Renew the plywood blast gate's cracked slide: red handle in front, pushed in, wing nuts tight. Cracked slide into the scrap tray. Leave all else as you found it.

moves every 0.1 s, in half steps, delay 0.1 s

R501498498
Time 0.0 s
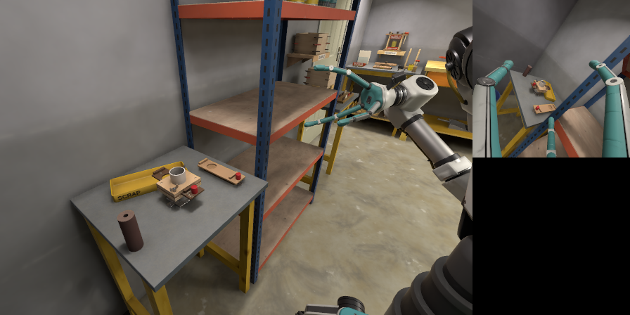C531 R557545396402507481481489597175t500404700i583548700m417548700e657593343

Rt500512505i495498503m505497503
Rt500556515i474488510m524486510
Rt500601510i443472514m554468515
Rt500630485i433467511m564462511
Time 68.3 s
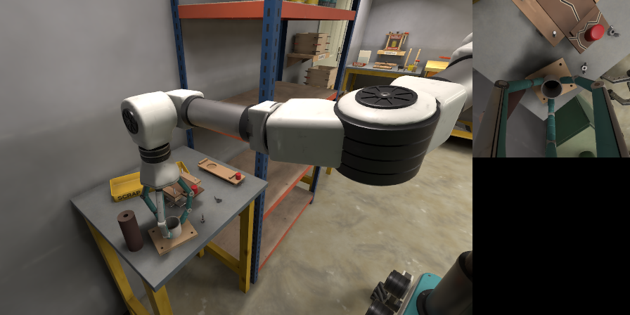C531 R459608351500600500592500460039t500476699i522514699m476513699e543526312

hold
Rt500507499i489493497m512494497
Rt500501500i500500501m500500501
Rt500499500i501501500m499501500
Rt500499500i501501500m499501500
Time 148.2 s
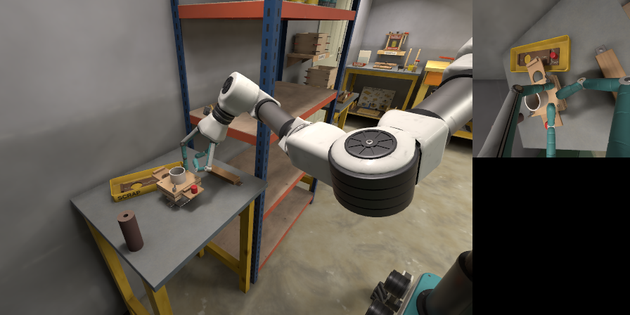C531 R462596398444583506583556493010t500502699i514508646m486508646e547541313

R495496496t500498500
Rt500496501
Rt500495502
Rt500495502
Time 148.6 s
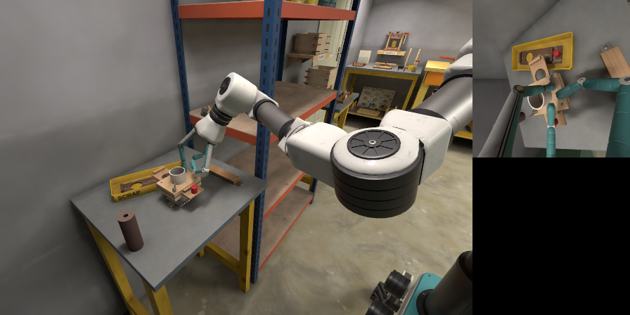C531 R460596397444583505583556493011t500505698i514508646m486508646e547541313

Rt500494502
Rt500494502
Rt500494502
Rt500495502
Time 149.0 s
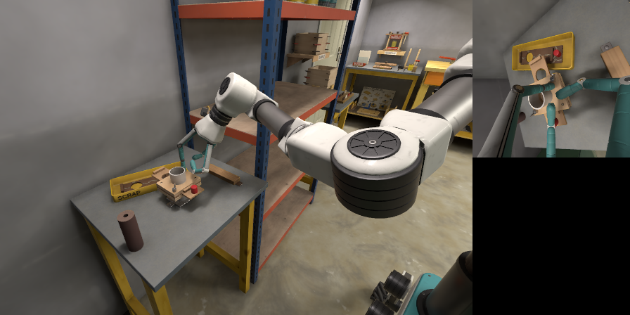C531 R460596397444583505583556493009t500502699i514508646m486508646e547541313

hold
hold
R497498501
R491496501
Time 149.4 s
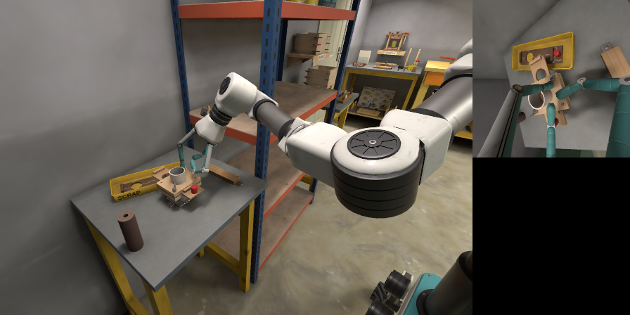C531 R460596397444583505583556493008t500500700i514508646m486508646e547541313

R488496502t500496502
R486496503
R486496503
R487498505
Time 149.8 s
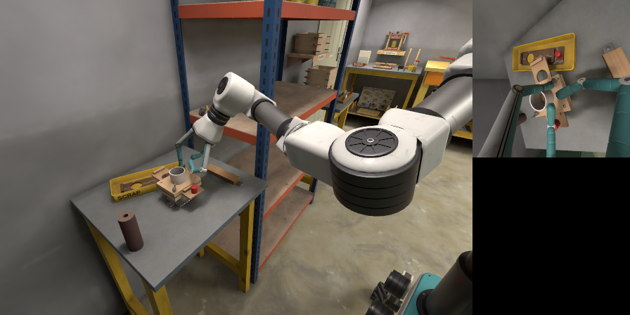C531 R459596397444583505583556493009t500501700i514508646m486508646e547541314

R488498508t500495501
R493498512
R494496515t500497500
R496496516
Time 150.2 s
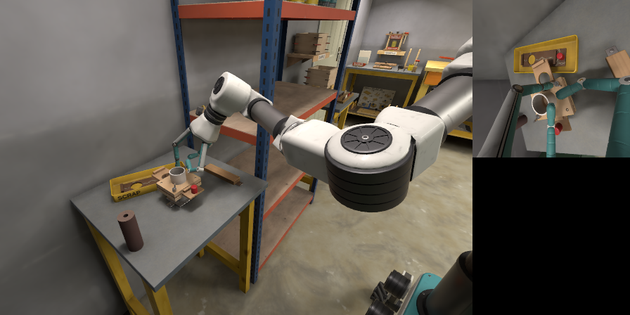C531 R456596398444583505583556493009t500499700i514508646m486508646e546540316

R498496516t500498501
R501496518t500499501
R506498518
R508498516
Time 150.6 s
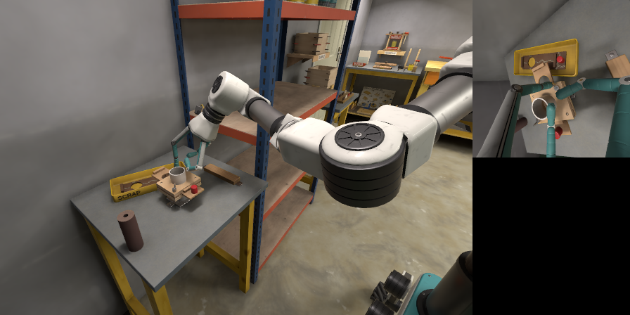C531 R455596400444583505583556493010t500497700i514508646m486508646e544540318

R511498515t500501500
R512496512t500502499
R515496511t500503499
R518496508
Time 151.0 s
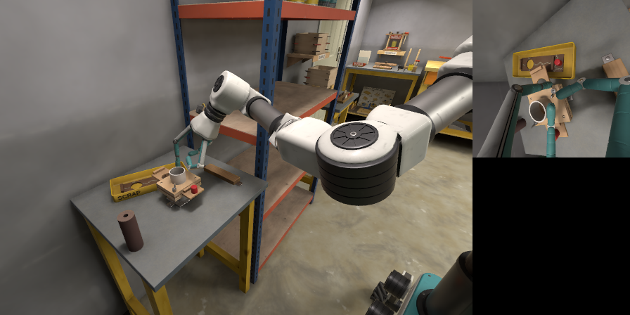C531 R456596402444583505583556493010t500497701i514508646m486508646e544541319

R519496506t500503499
R521496502t500504499
R518496499t500505498
R519496495
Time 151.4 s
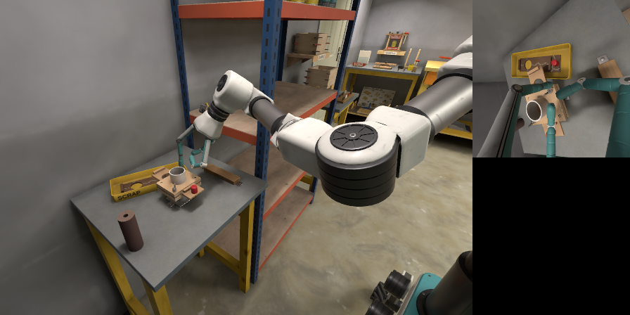C531 R459596404444583506583556493010t500497701i514508646m486508646e544541319

R518496492t500505498
R517496490
R514496488
R512496488t500504498
